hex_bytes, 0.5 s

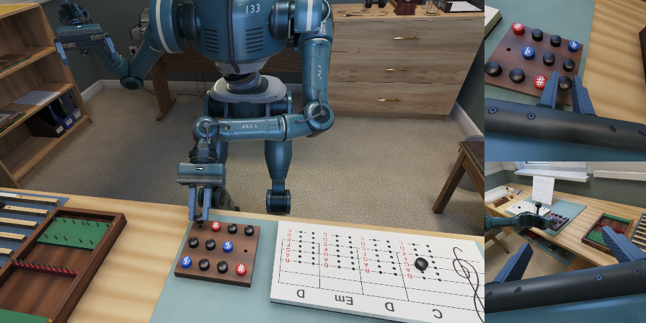R -425 250 784, 47 31 -83, -85 -10 -51, 110. L -133 520 448, -8 59 -81, -100 0 9, 21. Base. Camera 1349, -4 63 78, 100 6 0

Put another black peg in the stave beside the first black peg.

80080080080080080000096C48776F800800800FFF800800800
